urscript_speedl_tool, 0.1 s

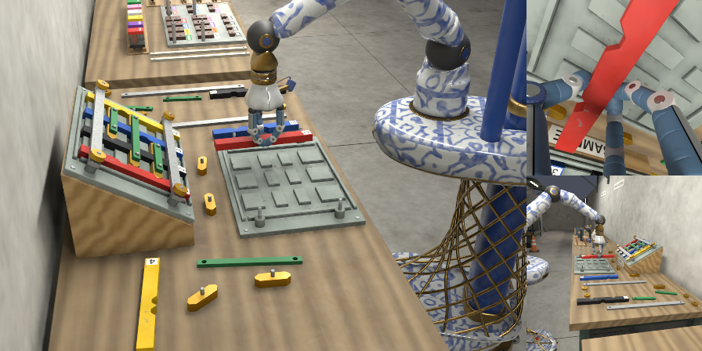R 3 692 1347, 1 100 -4, 26 -4 -96, 15, tips 0 -34 146, 5 3 146, -5 3 146. Base. Camera 784, 0 51 86, 100 0 0

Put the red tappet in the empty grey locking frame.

speedl(in_tool([0.026, 0.191, 0.004, 0.01, 0.07, 0.15]), a=5)
rq_move(208)
set_thumb([0.000, 0.000, 0.000])
set_index([0.000, 0.000, 0.000])
set_middle([0.000, 0.000, 0.000])
set_base([0.000, 0.000, 0.00])
